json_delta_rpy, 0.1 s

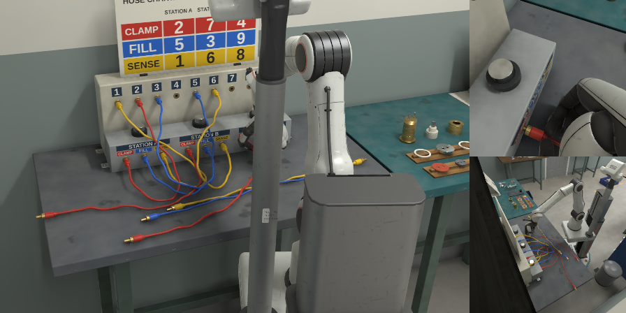R 617 130 25, 20 52 -83, 26 -85 -46, 0, tips 24 51 155, 26 77 157, 9 62 105, -14 57 93, -30 55 84. Base. Camera -1028 272 926, 87 -5 -49, -5 -100 2

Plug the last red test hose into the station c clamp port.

{"arm": {"position": {"x": 2.3, "y": 1.0, "z": 0.5}, "rotation": {"roll": 0.2, "pitch": -0.1, "yaw": 0.0}, "middle": {"middle_x": 0.0, "middle_y": 0.1, "middle_z": -1.2}, "little": {"little_x": 0.4, "little_y": 0.5, "little_z": -1.1}}}
